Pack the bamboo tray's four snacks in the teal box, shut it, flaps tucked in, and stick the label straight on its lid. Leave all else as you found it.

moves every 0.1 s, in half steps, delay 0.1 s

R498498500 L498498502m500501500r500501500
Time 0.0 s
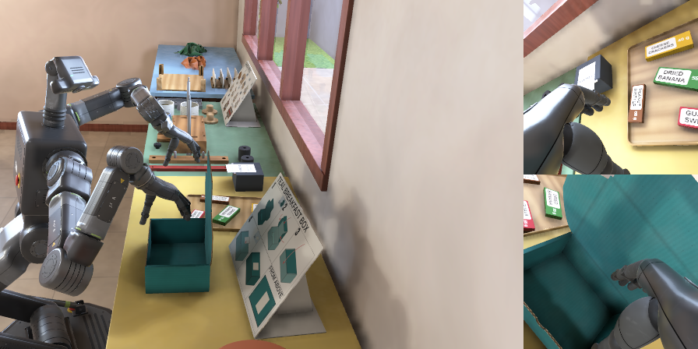C525 R445682560500600500588500547096t515488623i521606624m504606625r487607622l472604602e397689502 L443686666500600500412500453096t515512623i521394624m504394625r487393622l472396602e386645726

L509500519t500494501i500506501m500506500r500506500l500504502
L527504544t500489501i500511501m500512500r500512500l500509504
L545510570500502500500t500488501i500512501m500512500r500512500l500507504
L555514587500504498500t500494500i500504500m500501500r500506500l500504502
L559514594500506498500t500488501i500505501m500502500r500505500l501505502
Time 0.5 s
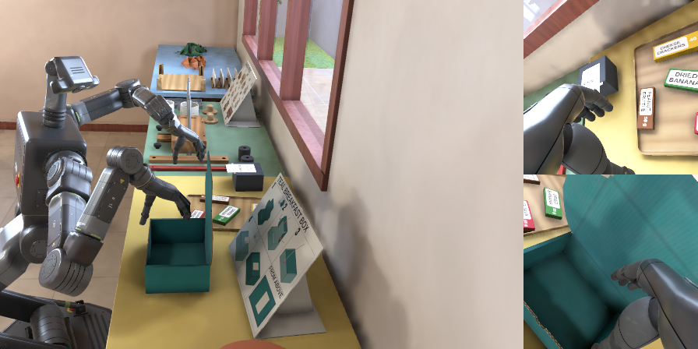C525 R445682560500600500588500547096t515488623i521606624m504606625r487607622l472604602e397689502 L451687677500600500411500454079t515500624i521407626m504405625r488406622l472404606e382648731

L559512596500506498500t500498500i500502500m500503500r500502500e476520530
L559512594500506498500t500498500i500503500m500505500r500503500e479512523
L561512594500506498500m500504500l500501501
L561512594502506498500t500490500i500503500
L559512594502506498500t501477498i500510500m500505499
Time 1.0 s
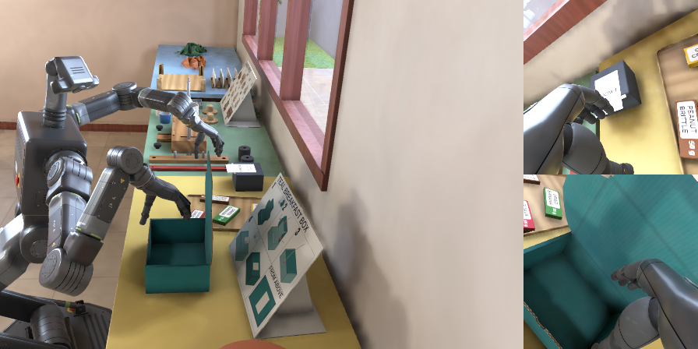C525 R445682560500600500588500547096t515488623i521606624m504606625r487607622l472604602e397689502 L466691700500600500409500459068t515493625i521411626m504410625r488410622l473408608e378653736

L558512592499506496500t500499500i500500499m500501500
L558512592499506496500t499511500
L561512594500506498500
L560512592502506498500i500498500e525510478
L555512585e528508472
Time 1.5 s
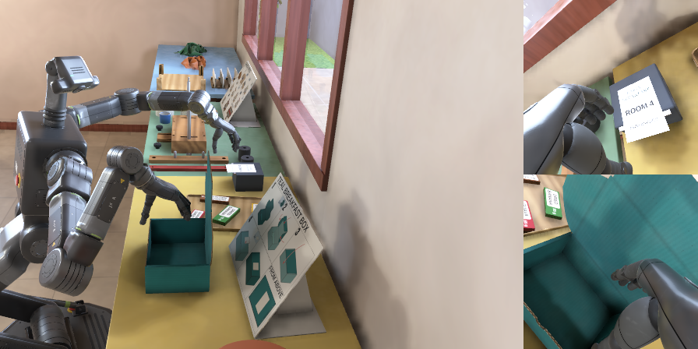C525 R446682560500600500588500547096t515488623i521606624m504606625r487607622l472604602e397689502 L481695724501600500407501464069t514495625i521411625m504411625r488410622l473408608e381657734

L547508574502502498500e531506465
L532504550
L513502522
L503498504
L498496498500500498500
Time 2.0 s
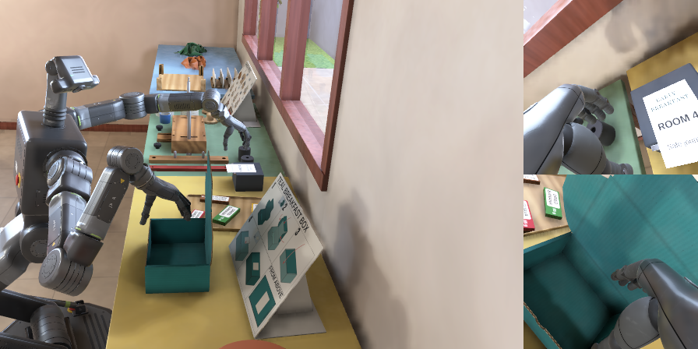C525 R446682560500600500588500547096t515488623i521606624m504606625r487607622l472604602e397689502 L488696734501600501406501465070t514496625i521410625m504411625r488410622l473408608e386658729

hold
B499499498
B496495489
B490487474
B483479457
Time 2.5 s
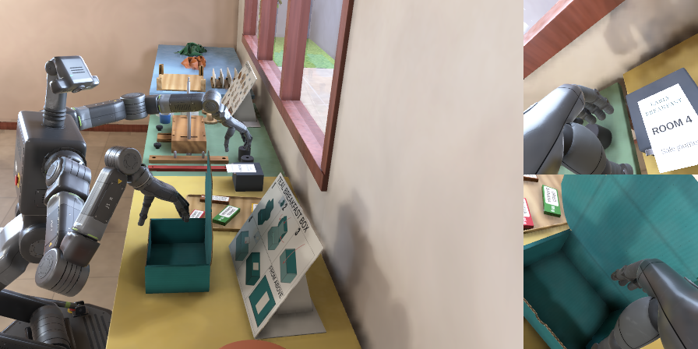C525 R443681554499600499590501544096t515488623i521606624m504606625r487607622l472604602e392689497 L492697727502600500405502469070t514496625i521410625m504411625r488410622l473408608e389658724

B477473444
B474469435
B473468434
B475470437
R499496508 B478474445
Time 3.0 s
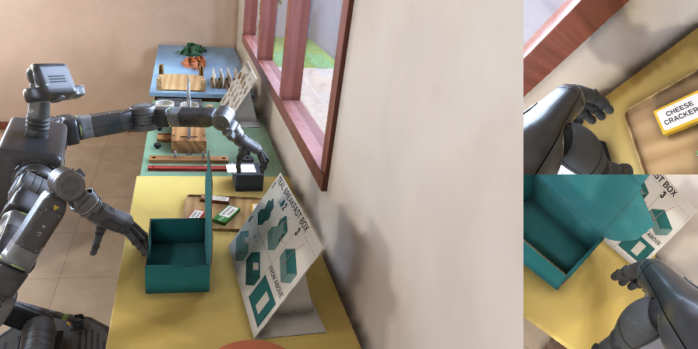C525 R419682510500600501598500522096t515488623i521606624m504606625r487607622l472604602e357689467 L506696666502600500400502491070t514496625i521410625m504411625r488410622l473408608e406658689

B484481459
B490488475
hold
hold
hold
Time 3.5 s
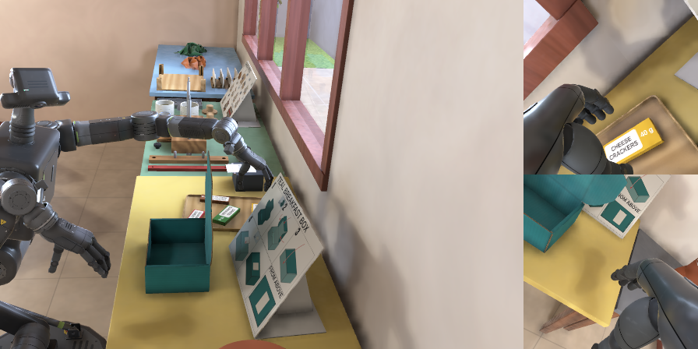C525 R408682497500600500599500514096t515488623i521606624m504606625r487607622l472604602e343689459 L508696646502600500400502499070t514496625i521410625m504411625r488410622l473408608e410659676

L500498498
L497494494
hold
hold
hold
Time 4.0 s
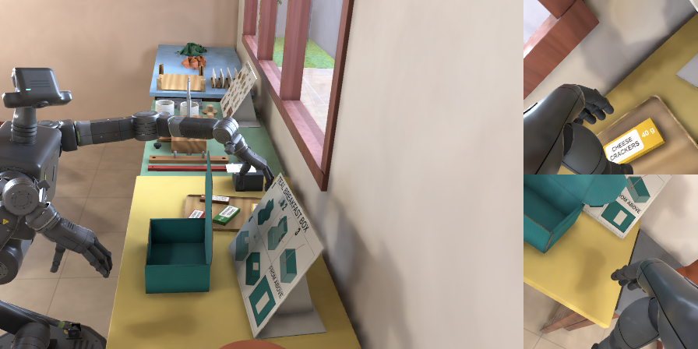C525 R408682497500600500599500514096t515488623i521606624m504606625r487607622l472604602e343689459 L508696646502600500400502499070t514496625i521410625m504411625r488410622l473408608e410658676

L513534520500502502500
L525568535
L529586534500502502500
L523574521500502502500
L513542508
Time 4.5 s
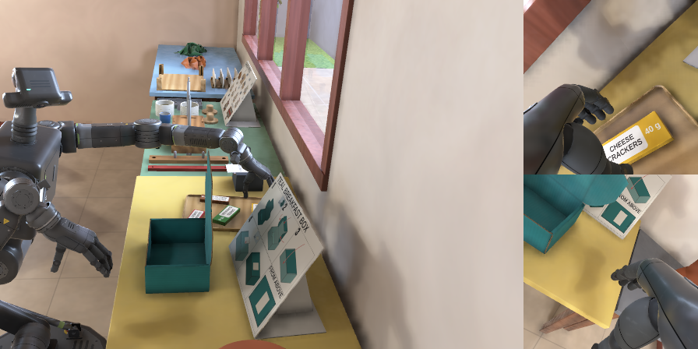C525 R409682497500600500599500514096t515488623i521606624m504606625r487607622l472604602e343689459 L513710651500600500400500501070t514496625i521410625m504411625r488410622l473408608e412666670

L503516504
L498498502500500498500
hold
hold
hold
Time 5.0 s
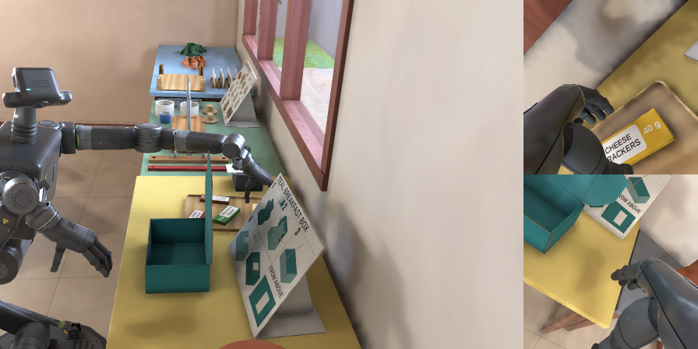C525 R408682497500600500599500514096t515488623i521606624m504606625r487607622l472604602e343689459 L514713652500600500400500501070t514496625i521410625m504411625r488410622l473408608e413667669

R498498500
L496496503
L496494503
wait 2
L498498500
hold
L498510500
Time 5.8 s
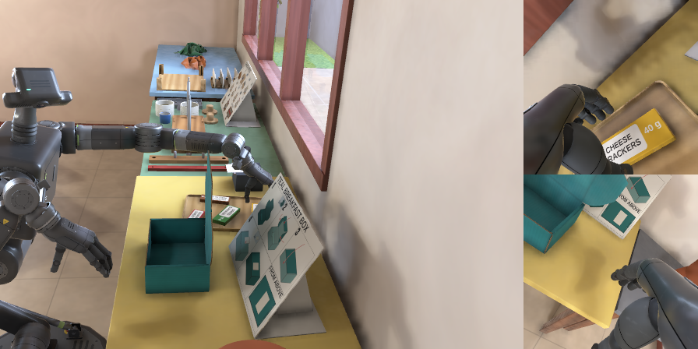C525 R408682497500600500599500514096t515488623i521606624m504606625r487607622l472604602e343689459 L514712652500600500400500501070t514496625i521410625m504411625r488410622l473408608e413667669

L496532501
L494550501
L496552503
L496542503
L498532500
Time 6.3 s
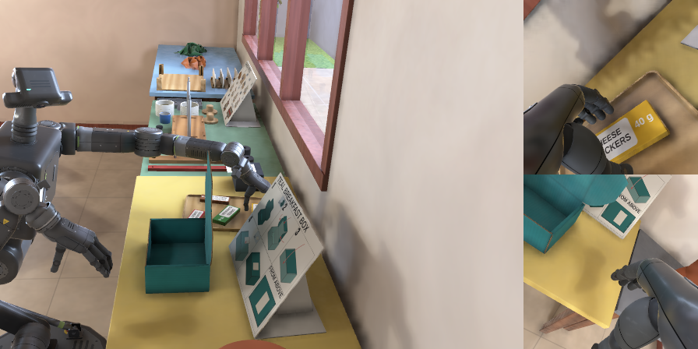C525 R408682497500600500599500514096t515488623i521606624m504606625r487607622l472604602e343689459 L513723652500600500400500501070t514496625i521410625m504411625r488410622l473408608e412672669

L498520500
L498510500
hold
L496500503
hold
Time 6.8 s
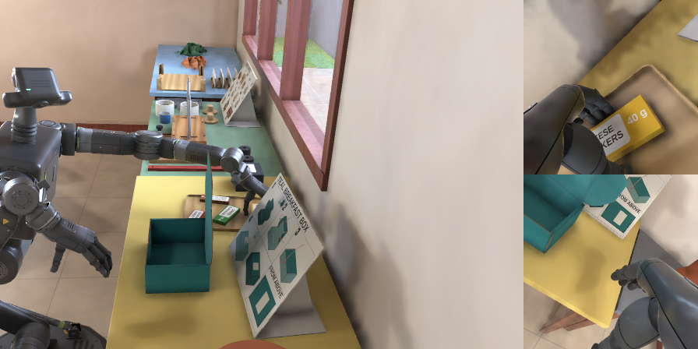C525 R408682497500600500599500514096t515488623i521606624m504606625r487607622l472604602e343689459 L513725651500600500400500501070t514496625i521410625m504411625r488410622l473408608e412674669

Lm500499500
Lt501498500i500504500m500503500r500503500l500504501
Lt501493500i500510500m500508500r500508500l500510501
Lt500489500i500513500m500512500r500512500l500513500
Lt500489500i500513500m500512500r500512500l500511500
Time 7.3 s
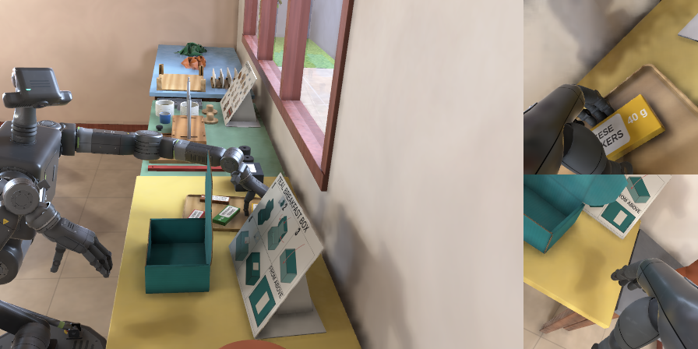C525 R408682497500600500599500514096t515488623i521606624m504606625r487607622l472604602e343689459 L513725652500600500400500501057t515491625i521420625m504418625r488418622l473419609e412674669

Lt500490500i500510500m500512500r500511500l500504500
Lt500502500i500499500m500505500r500505500l500505500
Lt500497500i500502500m500499500r500501500l500503500
Lt500487498i500505499m500500499r500501500
Lt501478496i500509498m500502499r500502499
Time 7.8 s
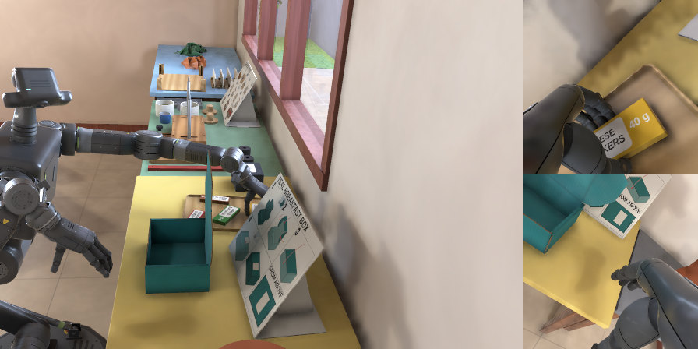C525 R408682497500600500599500514096t515488623i521606624m504606625r487607622l472604602e343689459 L513725652500600500400500501049t515488625i521424625m504424625r487425622l473427609e412674669

Lt501478496i500511498m500505499r500503499
L498496500t500478496i500514498m500508499l500502500
L496478501500504500500l500503500
L490454501500508500500
L474426502498514498500e484464555
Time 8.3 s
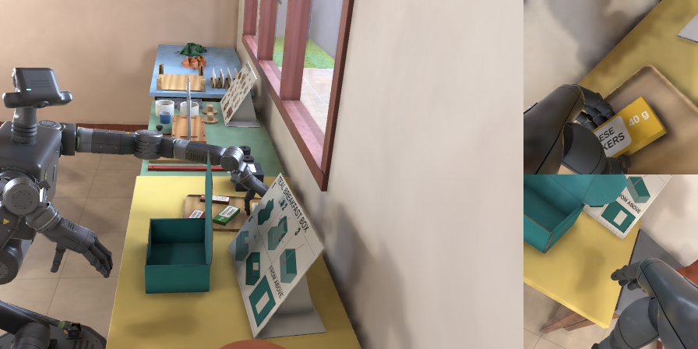C525 R409682497500600500599500514096t515488623i521606624m504606625r487607622l472604602e343689459 L513722652500600500400500503046t516486624i521425625m504425625r487425622l473429609e412672671

L452412503497518496500
L428412505495524495500
L412422505495528495500
L401432503493530493500
L396436497493532493500e437488590
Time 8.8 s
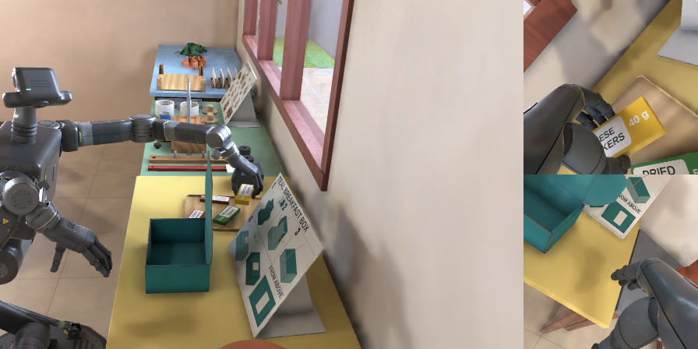C525 R408682497500600500599500514096t515488623i521606624m504606625r487607622l472604602e343689459 L496703652505600497403505523046t516486624i521425626m504425625r487425622l473429609e401666695

L394440494493534491500e432490583
L391442488493536491500e432492573
L392446482493536491500
L391450476495536491500
L394452467497536490500
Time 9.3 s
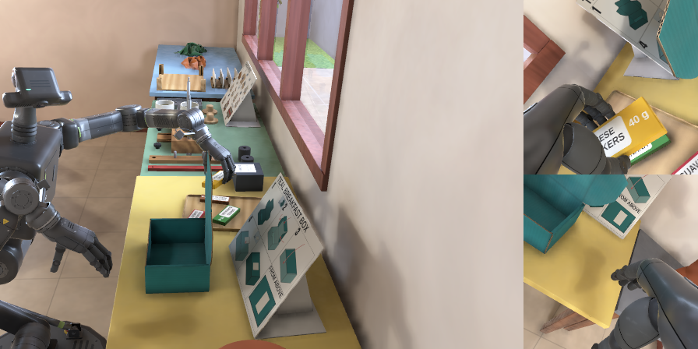C525 R408682497500600500599500514096t515488623i521606624m504606625r487607622l472604602e343689459 L471690648511599490414515550046t516486624i521425626m504425625r487425622l473429609e385665712

L399456459497536492500
L405458446499538494500t499478496
L409462433501538494500e489486508
L421470417503536495500e511484492
L433478407504534497500e531484477
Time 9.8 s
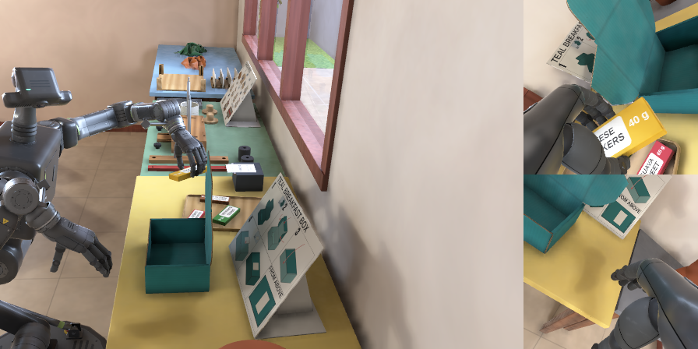C525 R408682497500600500599500514096t515488623i521606624m504606625r487607622l472604602e343689459 L448681634514598486434520573046t515486624i521425626m504425625r487425622l473429609e380663716

L452488396506532499500e553486460
L467498390506530501500e566486444
L485512385509528503500e576488428
L499520387509528503500e578490415
L512532389509526505500
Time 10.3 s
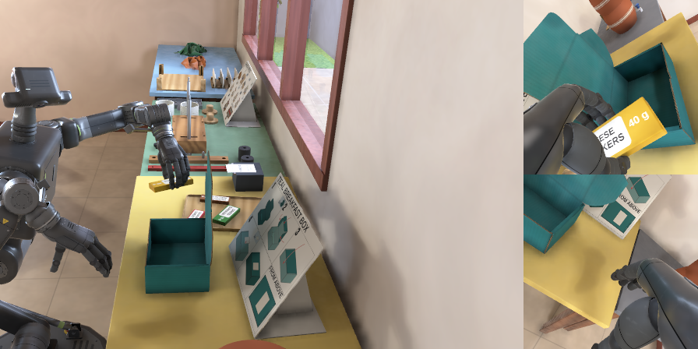C525 R408682497500600500599500514096t515488623i521606624m504606625r487607622l472604602e343689459 L442682606510599490455513588046t515486624i521425626m504425625r487425622l473429609e396659701

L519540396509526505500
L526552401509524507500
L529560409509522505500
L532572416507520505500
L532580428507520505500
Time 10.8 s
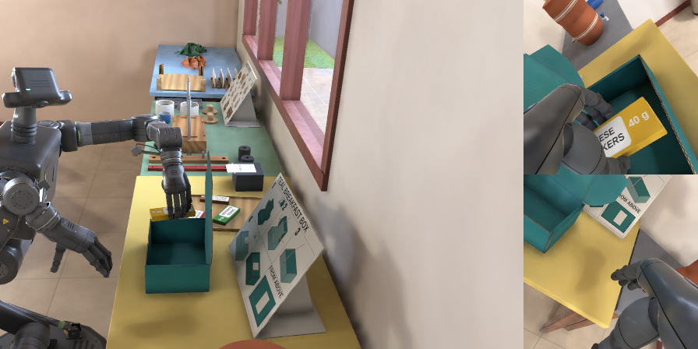C525 R408682497500600500599500514096t515488623i521606624m504606625r487607622l472604602e343689459 L448696582503600497473504596046t515486624i521425626m504425625r487425622l473429609e410664677

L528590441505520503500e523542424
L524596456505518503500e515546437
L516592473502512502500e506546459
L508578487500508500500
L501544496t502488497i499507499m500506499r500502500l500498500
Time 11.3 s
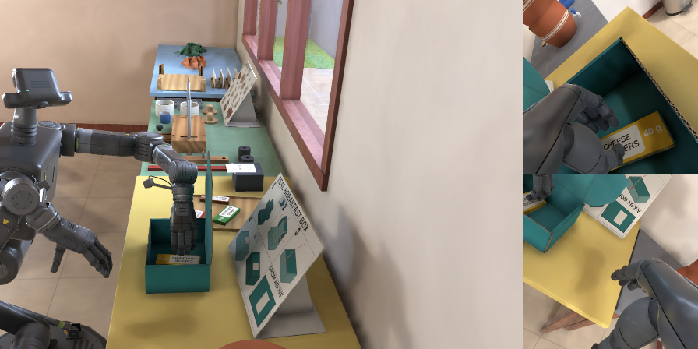C525 R408682497500600500599500514096t515488623i521606624m504606625r487607622l472604602e343689459 L453718572499600500486500599017t515466621i521437623m504431624r487428621l473429609e413675663

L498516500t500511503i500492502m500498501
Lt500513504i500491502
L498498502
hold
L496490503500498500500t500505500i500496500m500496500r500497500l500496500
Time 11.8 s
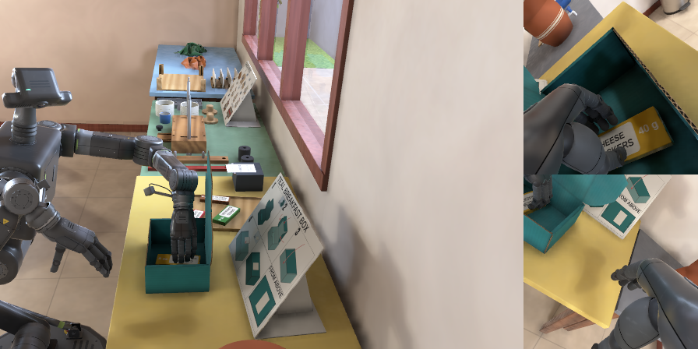C525 R408682497500600500599500514096t515488623i521606624m504606625r487607622l472604602e343689459 L453720572500600500486500599031t515476624i521430625m504429625r487429621l473428609e413677663

L489464508500492500500t500510500i500491500m500491500r500491500l500491500
L481436519500486498500t500514500i500486500m500486500r500486500l500486500
L469418539499476496500t500514500i500486500m500487500r500486500l501489500
L462418558499468496500
L460428571499464496500t500505500m500496500l500498500e474444581
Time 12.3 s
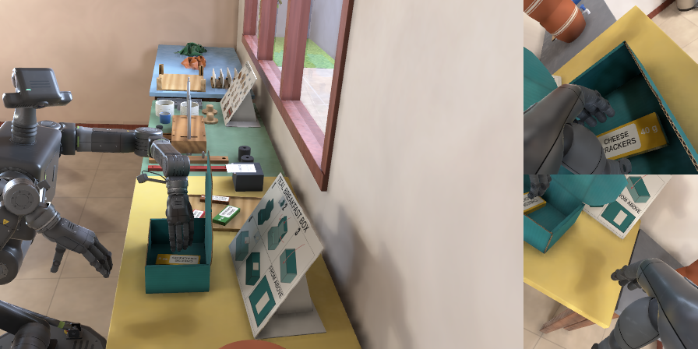C525 R408682497500600500599500514096t515488623i521606624m504606625r487607622l472604602e343689459 L448706579502600500471501596065t515493624i521413625m504413625r487412621l473412609e411668673

L465442578499462496500l499497499
L470456583501460496500
L477468586499460496500
L485478589499462496500
L490484595499462496500
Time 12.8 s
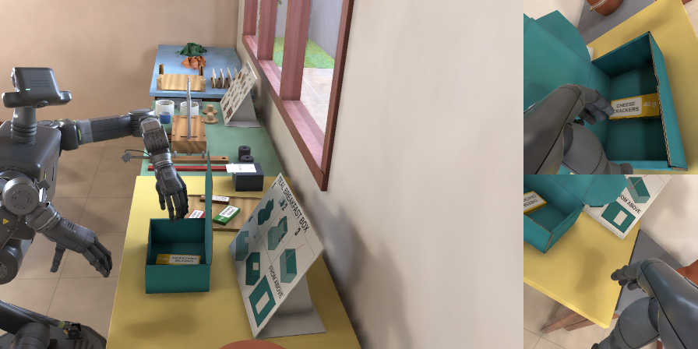C525 R408682497500600500599500514096t515488623i521606624m504606625r487607622l472604602e343689459 L442696599506600500442504581068t515495624i521412625m504412625r487411621l473411609e402660693

L497492600499460496500
L506500604498460498500e443496567
L516508607498462500500
L527514609498466500500
L538520607498468502500
